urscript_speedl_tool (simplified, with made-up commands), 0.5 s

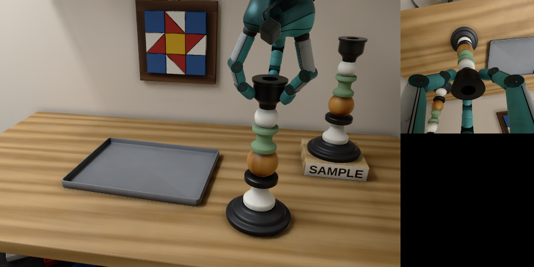R 108 156 530, 1 98 21, -68 -15 72, 44, tips 0 -30 152, 27 15 152, -26 15 152. Base. Camera 1249, 0 40 92, 100 -1 0

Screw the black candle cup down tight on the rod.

speedl(in_tool([0.001, -0.001, 0.000, 0.09, -0.09, 0.54]), a=5)
rq_move(205)
set_thumb([0.000, 0.000, 0.000])
set_index([0.000, 0.000, 0.000])
set_middle([0.000, 0.000, 0.000])
set_base([0.000, 0.000, 0.000])
